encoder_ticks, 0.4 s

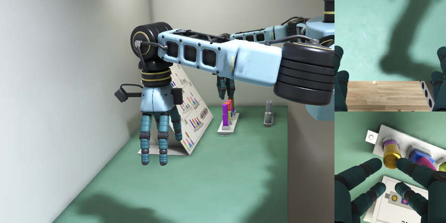R joints 63 84 -69 79 88 -83 -117, 424 -564 100, 0 0 -100, -36 93 0, 16, tips 19 -18 131, 19 15 130, -19 14 130, -19 -14 131. L joints 136 77 -124 105 102 -98 116, 425 393 249, 0 0 -100, 0 -100 0, 112, tips 19 66 131, 19 -66 131, -19 -66 131, -19 66 131. Torso joints 642. Base. Camera 170 1223 582, 27 -92 -29, -96 -25 -8
2766,3005,1262,2947,3054,1099,721,16,19,-18,131,19,15,130,-19,14,130,-19,-14,131,3591,2925,642,3238,3208,928,3362,112,19,66,131,19,-66,131,-19,-66,131,-19,66,131,642,0,0,2048

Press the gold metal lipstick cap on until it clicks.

2759,3005,1259,2947,3055,1109,721,33,19,-24,131,19,25,131,-19,24,131,-19,-24,131,3591,2925,642,3239,3207,928,3362,112,19,66,131,19,-66,131,-19,-66,131,-19,66,131,642,0,0,2048
